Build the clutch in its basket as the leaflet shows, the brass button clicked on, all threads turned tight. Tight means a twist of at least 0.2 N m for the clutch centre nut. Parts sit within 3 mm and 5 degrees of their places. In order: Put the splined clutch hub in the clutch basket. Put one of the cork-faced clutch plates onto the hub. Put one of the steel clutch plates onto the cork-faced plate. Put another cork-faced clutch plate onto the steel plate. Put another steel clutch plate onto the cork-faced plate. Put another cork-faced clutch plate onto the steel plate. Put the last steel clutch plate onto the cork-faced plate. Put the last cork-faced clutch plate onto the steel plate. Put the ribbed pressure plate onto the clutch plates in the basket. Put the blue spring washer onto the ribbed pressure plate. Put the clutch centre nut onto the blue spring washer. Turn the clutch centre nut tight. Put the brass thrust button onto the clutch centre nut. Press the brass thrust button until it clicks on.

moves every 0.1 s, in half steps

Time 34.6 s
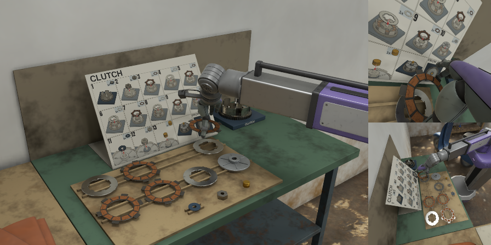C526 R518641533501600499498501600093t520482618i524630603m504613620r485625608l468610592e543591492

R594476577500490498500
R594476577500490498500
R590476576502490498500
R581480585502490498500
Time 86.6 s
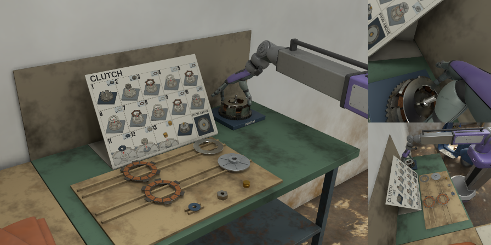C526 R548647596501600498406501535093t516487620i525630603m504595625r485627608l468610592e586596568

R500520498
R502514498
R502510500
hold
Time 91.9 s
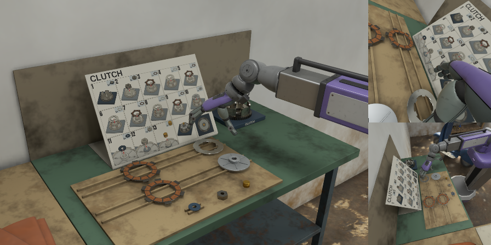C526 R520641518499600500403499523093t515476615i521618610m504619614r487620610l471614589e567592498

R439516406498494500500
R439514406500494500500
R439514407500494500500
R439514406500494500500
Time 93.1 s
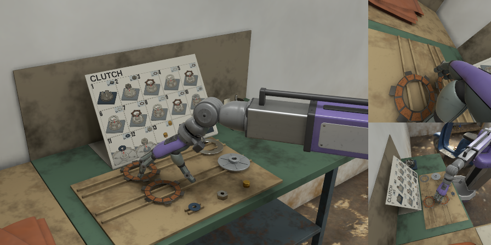C526 R487652468501600500401501514093t515476615i521618610m504619614r487620610l471614589e539600460

R492510479
hold
R502498500
hold
hold
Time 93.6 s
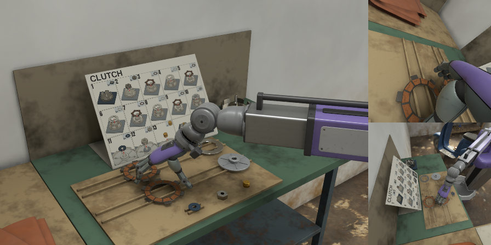C526 R486654466501600499401501514093t515476615i521618610m504619614r487620610l471614589e537602458

hold
hold
R502498502
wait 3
R502506500
R500516500500498500500
R500522500
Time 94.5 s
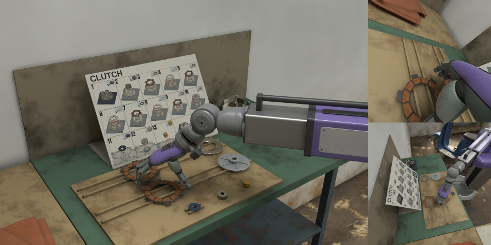C526 R486655466501600499401501513093t515476615i521618610m504619614r487620610l471614589e537603458

R500522500
R502522500
R502518500
R502512500
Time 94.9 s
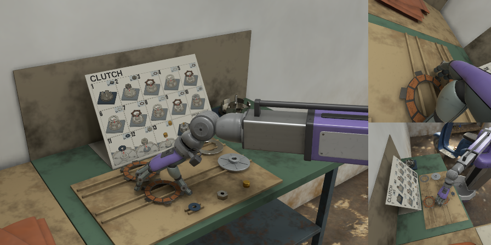C526 R485660466501600499401501513093t515476615i521618610m504619614r487620610l471614589e537607458

hold
hold
hold
Rt500498500i500497502m500499501r500498501l501498502
Rt500503501i500494504m500496504r500494504l501495504
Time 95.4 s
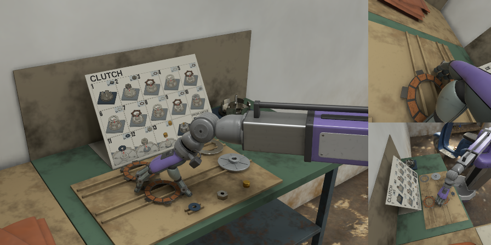C526 R485661466501600499401501513093t515475615i521617611m504619614r487620610l471614589e537608458

Rt500507503i500494504m500492506r500491506l500495504
Rt500510504i500494504m500495504r500496503l500496504
Ri500495503m500494503r500496503l500496504
Rt501500500i500499500m500497500r500495503l500495504
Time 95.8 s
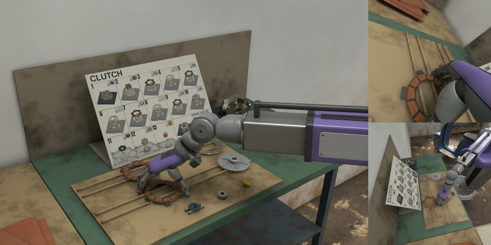C526 R485660466501600499401501513093t515482618i521610616m504615619r487613615l472608594e537607458

Rt500502500i500498500m500495500
Rt500503501
Rt499507502i500495502m501493503r500498501l500498501
Rr500496502l500497502
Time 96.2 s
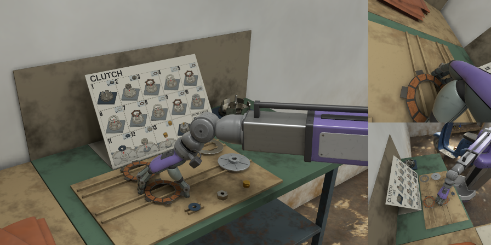C526 R485660466501600500401501513093t515482618i521607616m504613618r487608618l472603597e537607458

hold
Rt499506501i500498501m500491503l500498501
Rr500498500
Rm500492503
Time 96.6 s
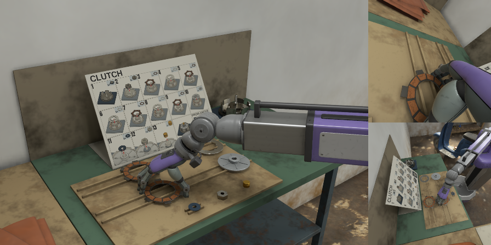C526 R486660466501600500401501513093t515484619i521604617m504614619r487606619l472600599e537607458

Rt499504501i501502499r499504498l498503498
Ri502502499r498504498
Ri503502499r498504498l498503498
Ri501503499r499504498l499503498
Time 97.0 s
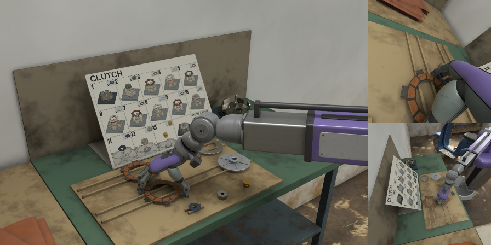C526 R486660466501600500401501513093t515484619i524607616m504615619r486610617l469604597e537607458

Ri500504498r500504498l499503498
Rr500504498
Ri500504498r500504498
hold
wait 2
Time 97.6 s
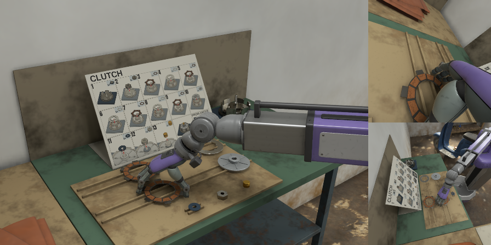C526 R485660466501600500401501513093t515483618i523612614m504614619r486616614l469606595e537607458

R502482502t501504501i501510494r500507496l500503498
R502466502t502504501
R502448500t503505501i501509494m500493502r500506497
R502444500t502505502i501509494r500504498l499502499
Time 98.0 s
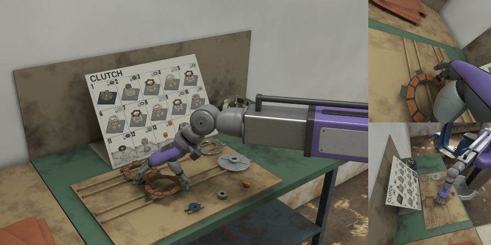C526 R485654466501600500401501513093t519482618i524623607m503613620r485623610l469609593e537603458

R502460500t502505502i500509494
Ri500506495m501495502
R502496500
hold
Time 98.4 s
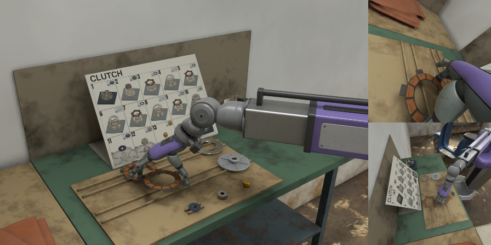C526 R485650466501600499401501513093t520482618i525630602m504613620r485625609l468610592e537599458

hold
R513484515
R525472534
R542470560502502502500
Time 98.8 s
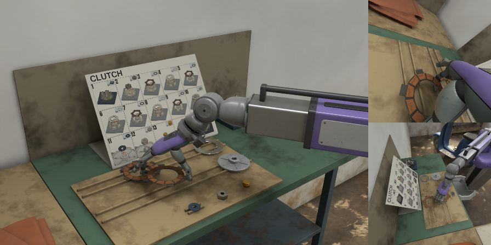C526 R488647470501600499401501513093t520482618i525630602m504614620r485625609l468610592e539597460

R554478579
R565484594502504500500
R570484600
R570484602502504500500
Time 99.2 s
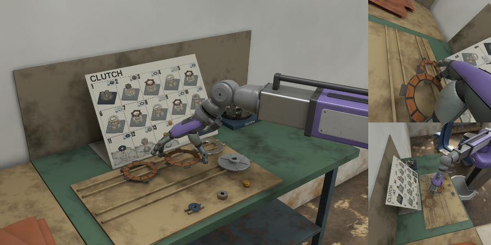C526 R500644488500600500401500515093t520482618i525630602m504614620r485625609l468610592e549594473

R570484600502504500500
R570484600502504500500
R572484601502504500500
R570484600502504500500
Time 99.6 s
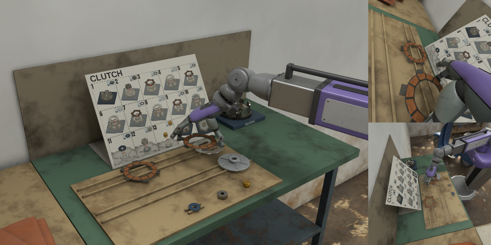C526 R514642508500600501402500518093t520482618i525630602m504614620r485625609l468610592e560592488

R570484602502504498500
R568484600504504498500
R570484602504504500500
R570484600502506500500
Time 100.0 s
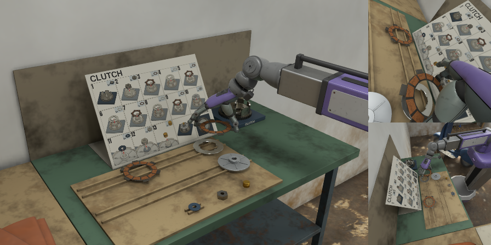C526 R527639527500600503402500520093t520482618i525630602m504614620r485625609l468610592e571590504

R572482601502506500500
R570482602
R570484602504504500500
R564486602
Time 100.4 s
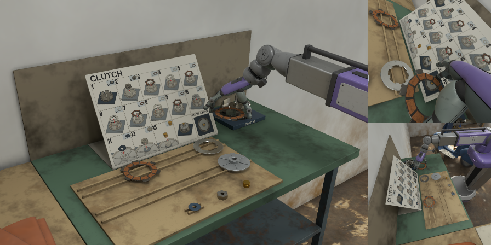C526 R540636547500600504403500523093t520482618i525630602m504614620r485625609l468610592e581588520

R559488607502504500500
R545490612502504500500
R534494617502506500500
R522498618
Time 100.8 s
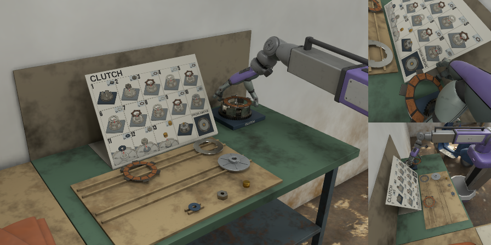C526 R548635569500600504403499526093t520482618i525630602m504614620r485625609l468610592e587586539

R516500621504504500500
R513500615
R510502606
R508518582502502500500
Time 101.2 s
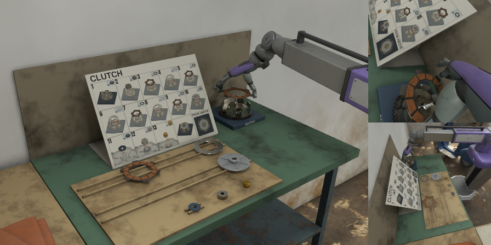C526 R550636591501600505404499527093t520482618i525630602m504614620r485625609l468610592e588587559

R505536556
R503544528502502500500
R503540510
R502524498
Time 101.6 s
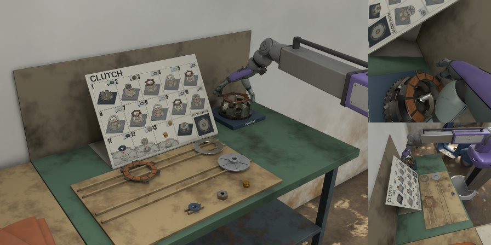C526 R550644597501600506404500528093t520482618i525630602m504614620r485625609l468610592e588593567

hold
hold
hold
hold
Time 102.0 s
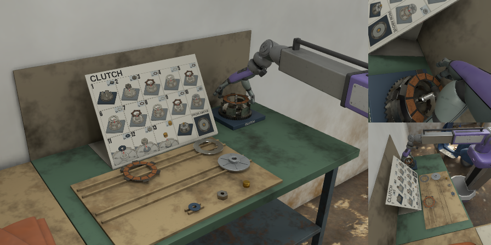C526 R550645596501600506404499528093t520482618i525630602m504614620r485625609l468610592e588595566

hold
hold
hold
hold
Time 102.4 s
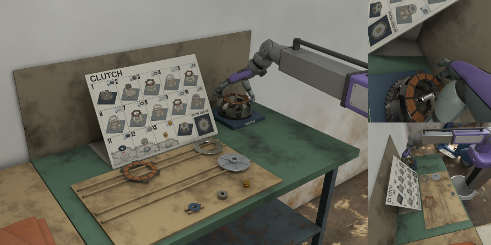C526 R550645596501600506404499528093t520482618i525630602m504614620r485625609l468610592e588595566

R502502498
R502506498
R502514498
R502520498
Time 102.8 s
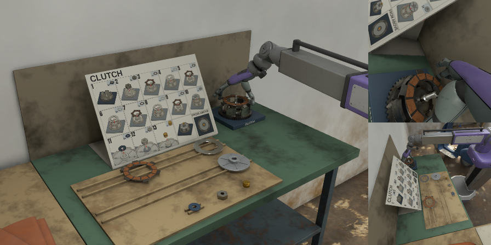C526 R550647596501600506404499528093t520482618i525630602m504614620r485625609l468610592e588596566

R502526498
R502526498
R502522500
R502518500
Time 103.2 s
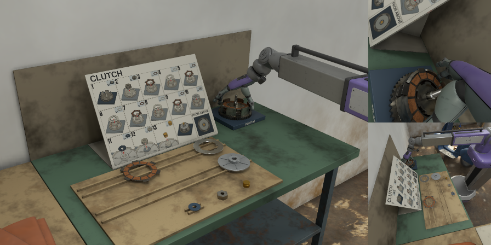C526 R550652596501600506404499528093t520482618i525630602m504614620r485625609l468610592e588601566

R502512500
hold
R502498498
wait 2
Rt500502501m500497501
Rt500499500m501500500
Rm500501500r500501500l500501499
Rt500499500i500501499m500501500r500501499
Rt500499500i500502498m500501499r500502499l500502498
Rt500498500i500502498r500502498
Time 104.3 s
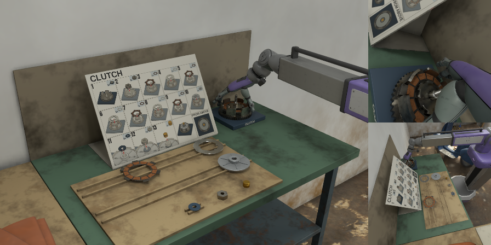C526 R550653596501600506404499528093t520480618i525631600m504616620r485626608l468612591e588602566

Rt500496498i500504495m500504497r500505496l499504496
Rt499496498i499500499m500504496r501503498l500505495
Rt497496497i498496502m500505495r501500499l502504496
Rt496496497i497493505m500505494r501498500l503502498
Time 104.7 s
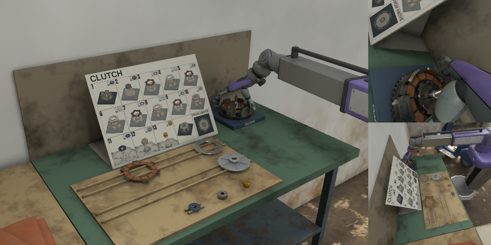C526 R550653596501600506404499528093t518474615i523630600m504621615r486628606l468617586e588602566

R502488500i498494505m500503496r501496501
R502468500t498498499i499495505r501496501
R502446500t499499499i499496503r501496502l501500500
R502430498500502500500i499496503m500499500
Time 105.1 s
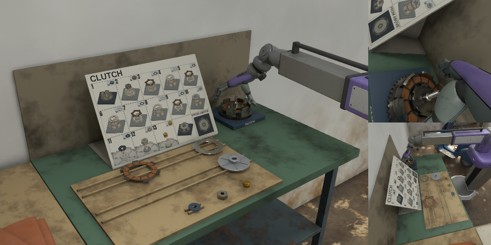C526 R550647596501600506404499528093t515472613i521624605m504623612r487623608l470617586e588598566

R502424498i500497502
R502424498i500497502
R502442500
R502468500i500499501
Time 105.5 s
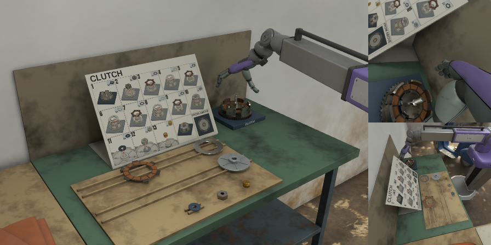C526 R550634596501600506404500529093t515472612i521621607m504622612r487623608l471617586e588586566

hold
hold
R501498474500502500500t500501501i500499501m500499501r500498502l501498502
R499498446500506500500t500506503i500495504m500495504r500494504l501495505
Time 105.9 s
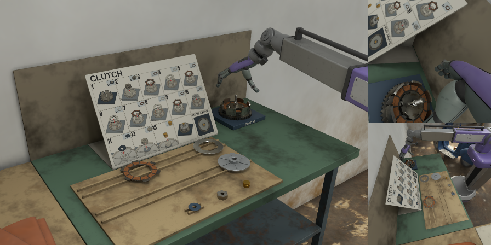C526 R550634594501600506404500530093t515473613i521620608m504621612r487622609l471616587e588585565

R498496418500510502500t500509505i500492506m500492506r500491506l501492507
R497496404498514502500t500511506i500490507m500490507r500489507l500491508
R496498392498516502500t500508504i500489507m500489507r500489507l500490507
R493500388498518502500t500505502i500489506m500489505r500489505l500491506
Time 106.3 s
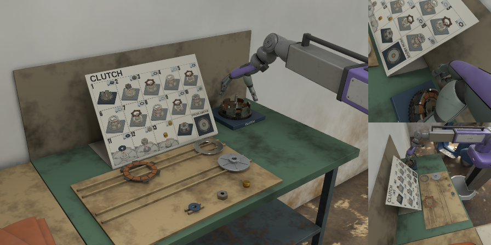C526 R549634575501600505408499539093t515484619i521608617m504609621r487609618l471604597e588585546

R485506389498520502500t500503501i500493503m500489503l500495503
R473512392496522502500t500502501i500494502m500495501l500498502
R456522400496522502500t500505502m500497500r500497500
R443530409496522502500t500508502
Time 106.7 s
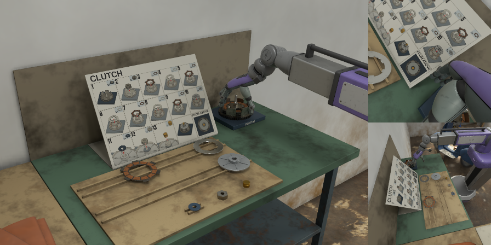C526 R543637555500600504415498552093t515489621i521601620m504601623r488602619l471601599e584588524

R434536416496522502500t500505501m500499500r500498500l500498501
R430538424498522502500t500503500
R431540430498520502500t500502500
R435538434498516502500
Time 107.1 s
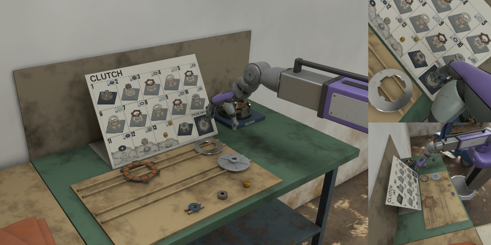C526 R529645540499600502423498564091t515494622i521600620m504601623r488601619l471599600e572595508

R446534439498512502500t500504500i500503499m500498500
R459532446498510502500t500511501i500499500m500496500
R473526454498508502500t499500500i500501500m500500501l500502499
R484522463500506500500i500499500m500501500l500501500
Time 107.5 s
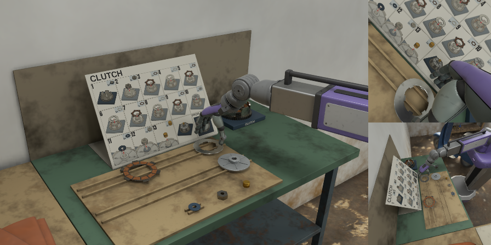C526 R521651530498600501427498569086t515499623i521601620m504599623r488601619l471600599e564600498

R494512478500504500500t500494499m500502500
Ri500499501l501499501
Ri500501500
hold
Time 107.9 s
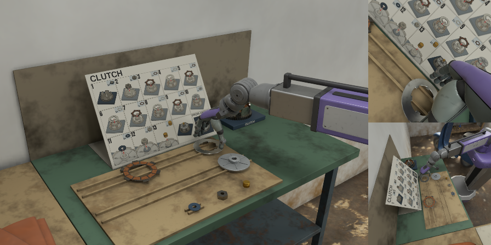C526 R520653528499600501428498569091t515495622i521602620m504600623r488601619l472599600e563602495

Ri500499500
Ri500498501
hold
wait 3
Ri501508497m500513497r499509497l498506497
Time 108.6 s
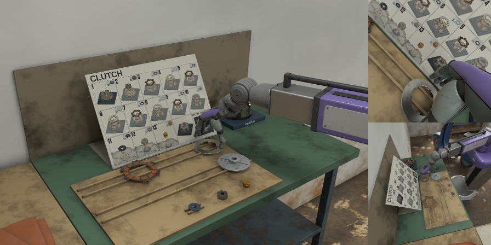C526 R520653529499600501428498569090t515495622i521599620m504600623r488601619l472599600e563602495

Rm500514497r499511497
Ri501508497m500513497r499509497l498506497
Ri501508497m500508498r499506498l498505496
Ri501508496m500507498r500506498
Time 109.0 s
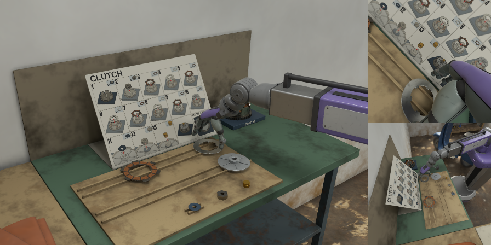C526 R520653529499600501428498569093t515495622i522609617m504615620r486612616l470606596e563602495

Ri500507496m500506498r500505498l499503498
Ri500504498r500504498
hold
hold
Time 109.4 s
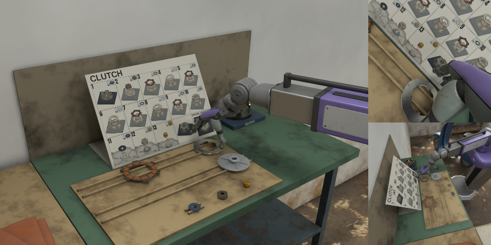C526 R520653529499600501428498569093t515494622i523616613m504621618r486617614l469609594e563602495

hold
hold
hold
R504506500
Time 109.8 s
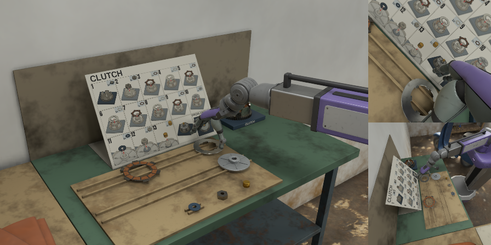C526 R520653529499600501428498569093t515495622i523616613m504621618r486618614l469609594e563602495

R504514500500498500500
R502520500
R502522500
R502522500
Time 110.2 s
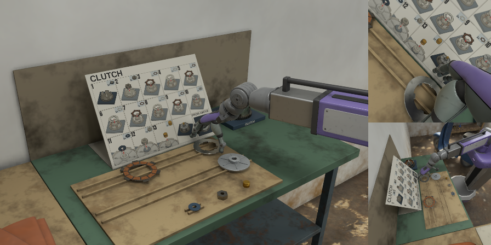C526 R520657529499600501427498569093t515495622i523616613m504621618r486618614l469609594e563605495

R504518500
R502510500
hold
hold
hold
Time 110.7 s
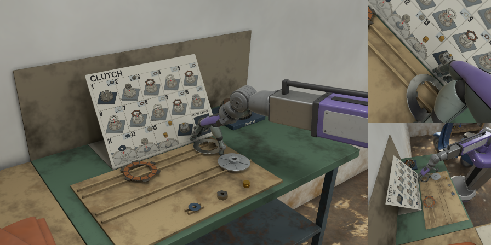C526 R520659529499600501427498569093t515495622i523616613m504621618r486618614l469609594e563607495

Rm500486505
hold
Rm500486504
Rm500486503
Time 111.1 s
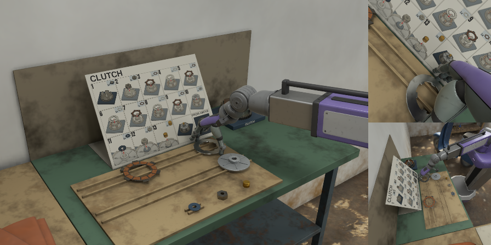C526 R520659529499600501427498569093t515494622i523616613m504607623r486618614l469609594e563607495

Rm500485502
Rm500485502
Rm500485501
Rm501485501
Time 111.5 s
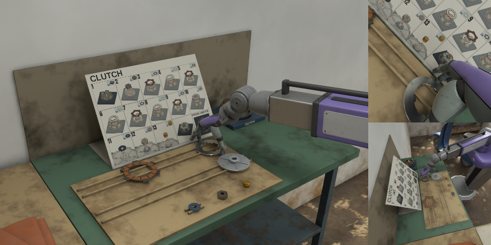C526 R520659529499600501427498569093t516489620i523616613m503598624r486618614l469609594e563607495

Rm501485501
Rm501486500
Rm501487500
Rt499509502m501488500
hold
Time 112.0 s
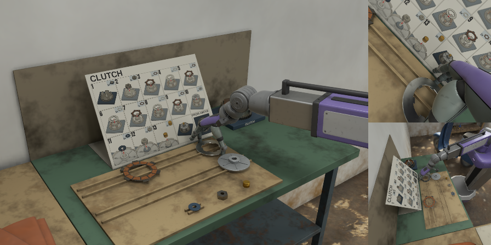C526 R520659529499600501428498569093t516486620i523616613m504595625r486618614l469609594e563607495

R502490500
R502474500
R502456500
R504444500
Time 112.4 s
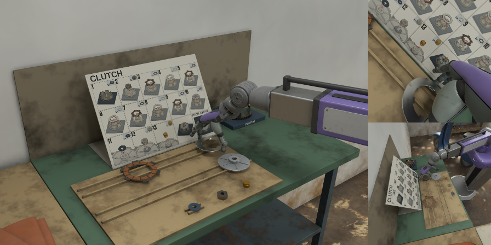C526 R520654529499600501428498569093t516486620i523616613m504595625r486618614l469609594e563604495

R504450500
hold
R502490500
hold
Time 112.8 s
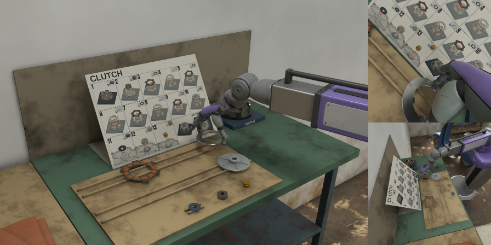C526 R520649529499600501427498569093t516486620i523616613m504595625r486618614l469609594e563599495

hold
R511482511
R524468524500498500500
R542460542500494502500
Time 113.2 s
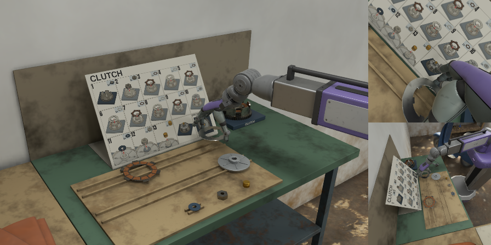C526 R523646531499600501427498568093t516486620i523616613m505595625r486618614l469609594e565596497

R556462557500490502500
R567466568500488502500
R572464575500486500500
R574466579500484500500
